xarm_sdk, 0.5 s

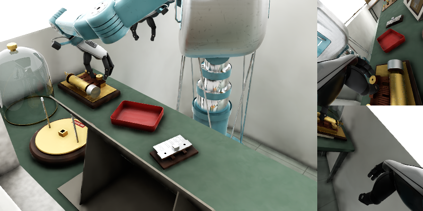R 323 -89 95, 0 0 -100, 100 0 0, 55, tips 15 12 124, 21 82 126, 4 82 125. L 410 229 71, 0 0 -100, 99 14 0, 32, tips 15 -23 125, 24 -70 125, 6 -70 126. Base. Camera -24 1139 617, 19 -80 -57, -98 -22 -1
right.set_servo_cartesian([322.8, -89.1, 94.6, -180.0, 0.0, 90.0])
right.set_gripper_position(485)
right.move_thumb(15.2, 12.1, 124.2)
right.move_index(21.1, 81.8, 125.6)
right.move_middle(4.2, 82.0, 125.4)
left.set_servo_cartesian([410.4, 228.9, 71.1, -179.7, 0.1, 98.1])
left.set_gripper_position(280)
left.move_thumb(14.7, -23.2, 124.6)
left.move_index(23.9, -70.1, 125.4)
left.move_middle(5.8, -69.5, 125.6)
base.move(0.0, 0.0, 0.0)

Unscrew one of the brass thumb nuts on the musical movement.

right.set_servo_cartesian([322.7, -89.0, 94.7, -180.0, 0.0, 90.0])
right.set_gripper_position(489)
right.move_thumb(15.3, 11.4, 124.4)
right.move_index(21.1, 82.6, 125.7)
right.move_middle(4.2, 82.2, 125.4)
left.set_servo_cartesian([411.3, 228.6, 69.3, -180.2, -0.1, 98.0])
left.set_gripper_position(184)
left.move_thumb(14.7, -29.2, 124.6)
left.move_index(23.9, -65.1, 125.4)
left.move_middle(6.8, -64.5, 125.6)
base.move(0.0, 0.1, 0.0)
